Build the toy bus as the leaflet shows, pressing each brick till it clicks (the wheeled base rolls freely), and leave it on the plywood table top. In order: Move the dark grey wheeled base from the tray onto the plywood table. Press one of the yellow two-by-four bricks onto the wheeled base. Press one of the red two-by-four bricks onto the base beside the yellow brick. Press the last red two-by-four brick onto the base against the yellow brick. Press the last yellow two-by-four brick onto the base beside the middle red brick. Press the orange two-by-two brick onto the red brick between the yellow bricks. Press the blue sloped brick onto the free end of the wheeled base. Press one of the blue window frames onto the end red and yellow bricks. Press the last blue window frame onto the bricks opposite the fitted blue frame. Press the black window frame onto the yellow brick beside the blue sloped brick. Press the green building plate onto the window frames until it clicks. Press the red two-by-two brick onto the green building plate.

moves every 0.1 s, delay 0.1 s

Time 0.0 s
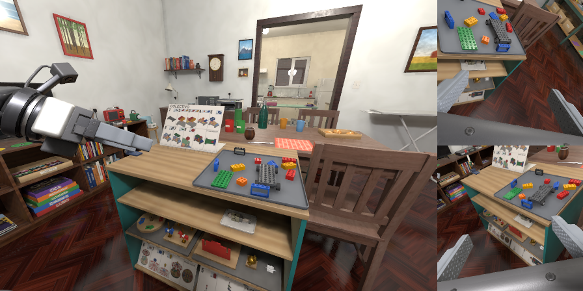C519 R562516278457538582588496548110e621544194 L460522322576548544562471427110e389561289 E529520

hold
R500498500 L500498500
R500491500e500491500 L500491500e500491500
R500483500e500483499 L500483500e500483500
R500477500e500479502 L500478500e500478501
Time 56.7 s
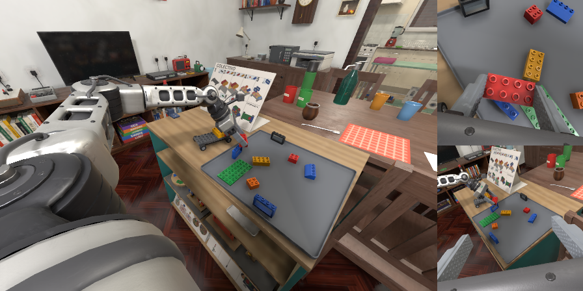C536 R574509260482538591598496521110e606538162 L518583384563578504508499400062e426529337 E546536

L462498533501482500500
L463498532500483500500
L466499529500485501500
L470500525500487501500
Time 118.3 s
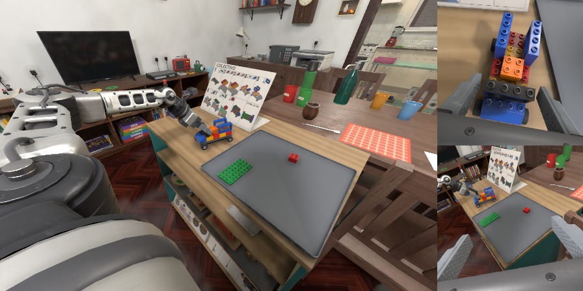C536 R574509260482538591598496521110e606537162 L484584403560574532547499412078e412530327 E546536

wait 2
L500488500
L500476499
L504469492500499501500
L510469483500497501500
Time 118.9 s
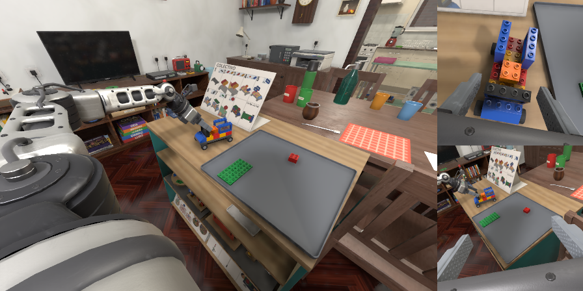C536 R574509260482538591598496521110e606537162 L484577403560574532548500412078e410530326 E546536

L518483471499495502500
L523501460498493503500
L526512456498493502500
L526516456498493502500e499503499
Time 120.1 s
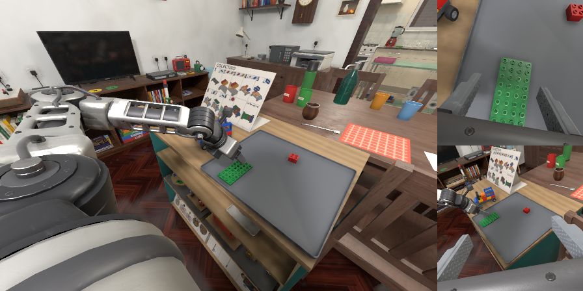C536 R574509260482538591598496521110e606537162 L512587356542581541570500429078e418532332 E546536

L501511498
hold
hold
hold
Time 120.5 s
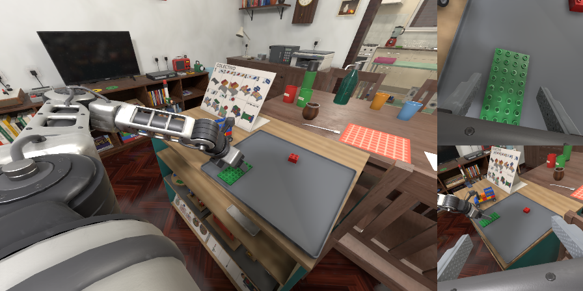C536 R574509260482538591598496521110e606537162 L512591355542581541570500429078e419532332 E546536

hold
L502512503
L505522506
L505523505500500501500
L503518503
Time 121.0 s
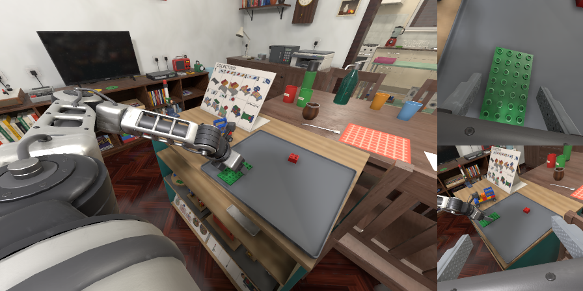C536 R574509260482538591598496521110e606537162 L514598357541581541571500429078e422533334 E546536

L502510501
hold
hold
L500500500500500500474
hold
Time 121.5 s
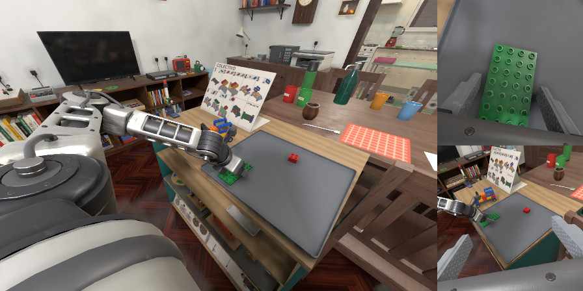C536 R574509260482538591598496521110e606537162 L514600357541581541570500429078e423534335 E546536

hold
hold
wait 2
L500489500
L499476501
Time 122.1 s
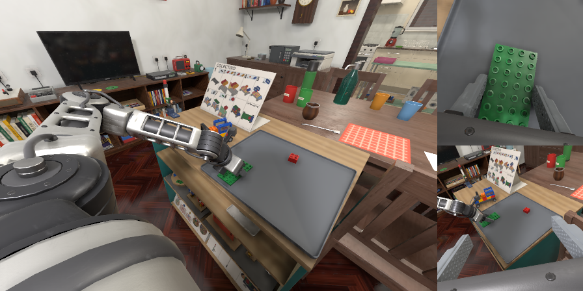C536 R574509260482538591598496521110e606537162 L514600357541581541570500429063e422534334 E546536

L498466506500501500500
L496462514500503500500
L492466528500506500500
L488474540500508500500
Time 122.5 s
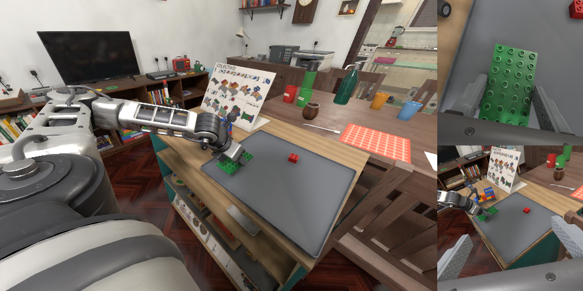C536 R574509260482538591598496521110e606537162 L513585361543581540568500427063e417531331 E546536

L485481546500508500500
L484486548500508500500
L485488548501508500500
L486489546501508500500
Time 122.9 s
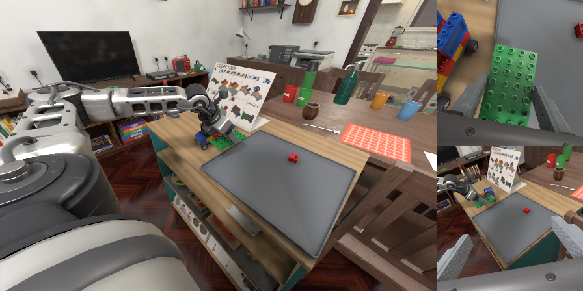C536 R574509260482538591598496521110e606537162 L506577382547581534559500419063e416530331 E546536

L487490542501508500500
L488493537501507501500
L490495531501505501500
L492499524500504500500
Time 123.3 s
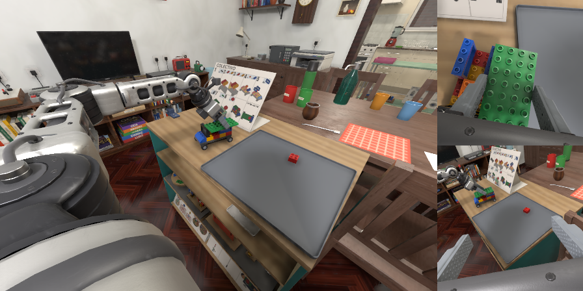C536 R574509260482538591598496521110e606537162 L501573400551581529549500413063e422530334 E546536

L495504515
Re500499500 L498509507e504498502
L499507502
hold
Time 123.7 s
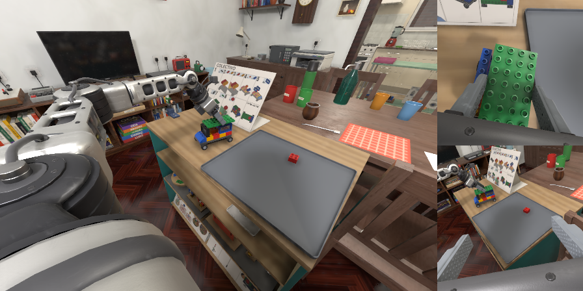C536 R574509260482538591598496521110e606537162 L499575406551581527547500412063e424530335 E546536

hold
hold
L499500502
L497500506500501500500
L495501510
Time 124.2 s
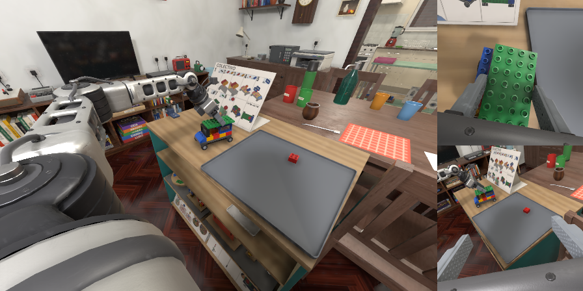C536 R574509260482538591598496521110e606537162 L498575406551581527547500412063e424530336 E546536

L494501512
L496502508
L499503502
L500502500
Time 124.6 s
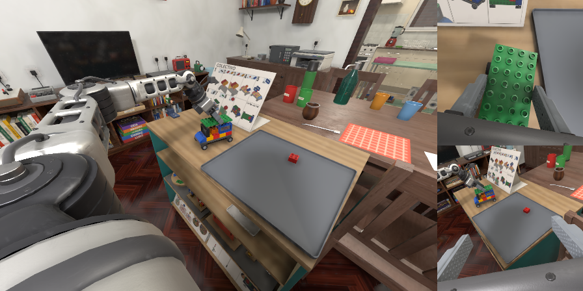C536 R574509260482538591598496521110e606537162 L496576410552581527546500411063e426530337 E546536

hold
hold
L500503500
L500505499
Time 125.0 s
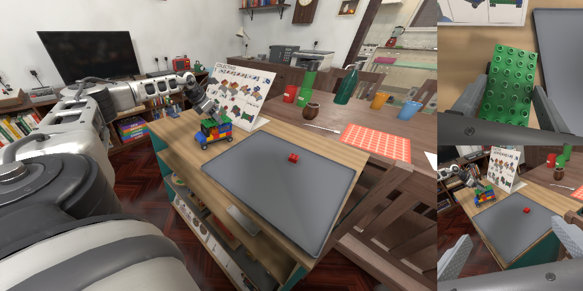C536 R574509260482538591598496521110e606537162 L496577410552581527546500411063e426530337 E546536

L500505499
L500503500
L499502501
L499502502
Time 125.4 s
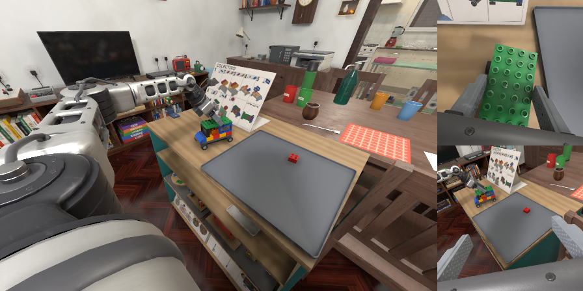C536 R574509260482538591598496521110e606537162 L496578410552581527546501411063e426530337 E546536

L499503501
L500504500
L500508499499500501500
L500515499499500502500
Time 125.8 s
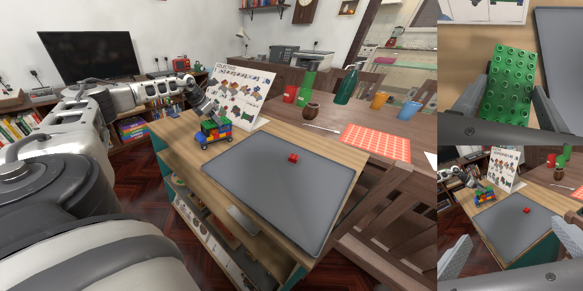C536 R574509260482538591598496521110e606537162 L496578410552581527546501411063e426531337 E546536

L500523499498500503500
L499529499497500504500
L498529499496500505500
L496526498
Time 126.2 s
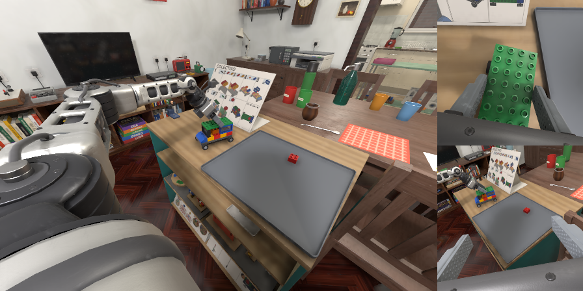C535 R574509260482538591598496521110e606537163 L497580412552580528546501411063e427531338 E546536

L496515498498500503500
L497504498499500501500
L499501499
hold
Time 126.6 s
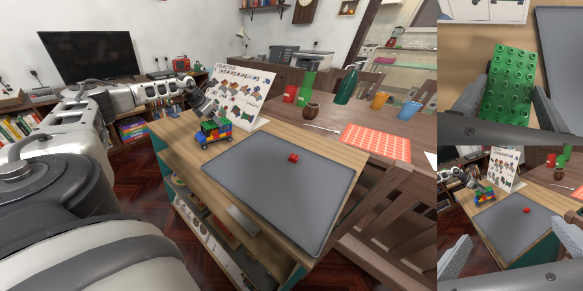C536 R574509260482538591598496521110e606537162 L496579410552581528546501411063e425531336 E546536

hold
hold
hold
L500501499499500500515
hold
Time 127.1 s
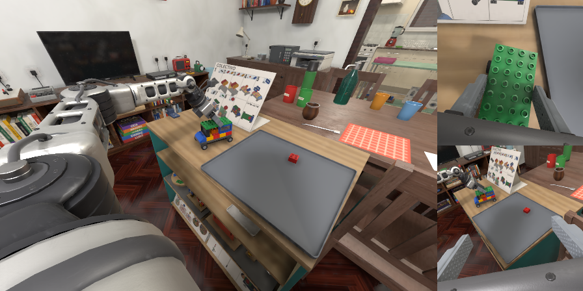C536 R574509260482538591598496521110e606537162 L496579410552581528546501411068e425531336 E546536

hold
hold
hold
L500500501
hold
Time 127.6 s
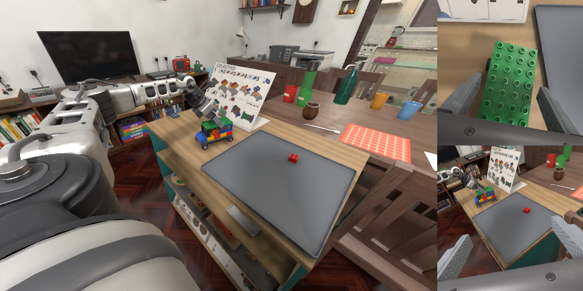C536 R574509260482538591598496521110e606537162 L496579410552581527546500411078e426531337 E546536

hold
hold
L501492500
L501484501
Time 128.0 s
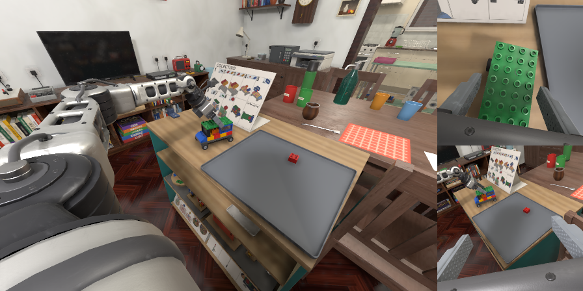C536 R574509260482538591598496521110e606537162 L496578410552581527546500411078e426531336 E546536

L501487501
hold
hold
hold
L500501500500500500460
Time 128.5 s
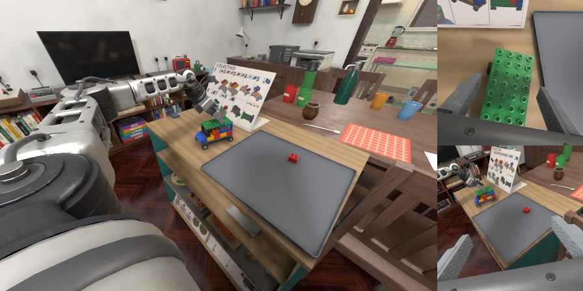C536 R574509260482538591598496521110e606537162 L497575410552581527546500411078e426530337 E546536

hold
hold
hold
hold
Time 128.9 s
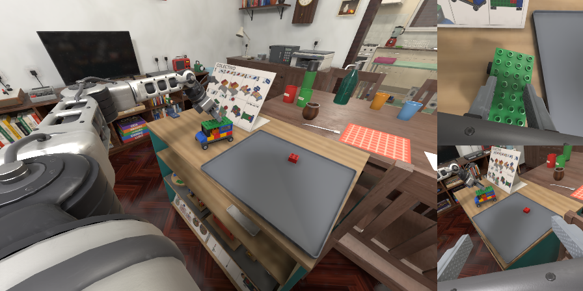C536 R574509260482538591598496521110e606537162 L497575410552581527546500411038e426530337 E546536

hold
L500501500
L500504500
L500509500
L500514500
L499519499
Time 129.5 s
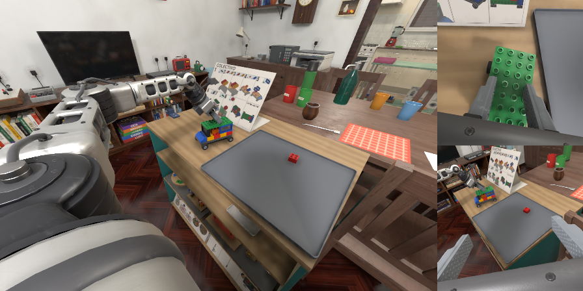C536 R574509260482538591598496521110e606537162 L497577411553580528547500412038e426531337 E546536

L498527499
L498531499498500503500
L497532498
L496524498
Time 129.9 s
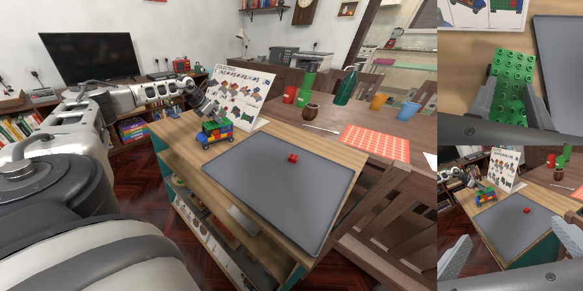C535 R574509260482538591598496521110e606537163 L498578412556577530547500412038e425532338 E546536

L496511498
L497504498
L499503499
hold
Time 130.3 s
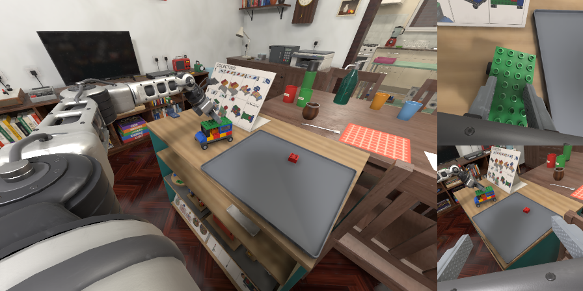C536 R574509260482538591598496521110e606537162 L496577410553580528547500412038e425531337 E546536

hold
hold
hold
L501492499
L505483498
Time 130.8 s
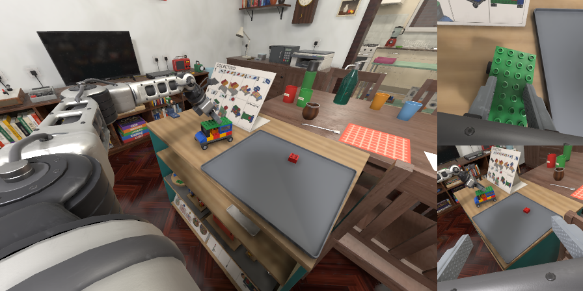C536 R574509260482538591598496521110e606537162 L496577410552581527547500412038e426531337 E546536

L518484491500497500500
Re500499500 L532494484500494500500e506494503
L540503480500493500500
L543508478500492500500
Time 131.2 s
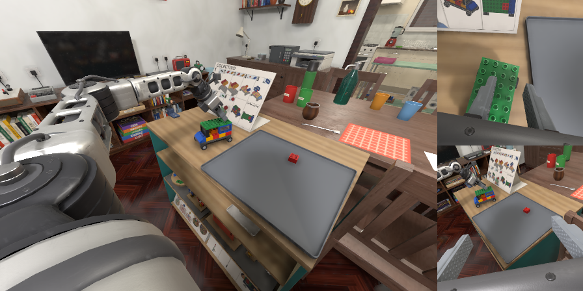C536 R574509260482538591598496521110e606537162 L507572405550581530552500414038e429528338 E546536

L543512477500492500500
L543512477500492499500
L543512477501492499500
L543512477500492500500
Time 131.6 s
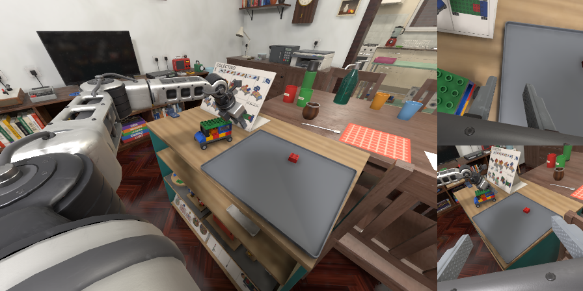C536 R574509260482538591598496521110e606537162 L526577395546581536562500421038e438529342 E546536

L543512478500492500500
L543512478500492499500e537500507
Re501503503 L543511477500493499500
L543510478500493500500
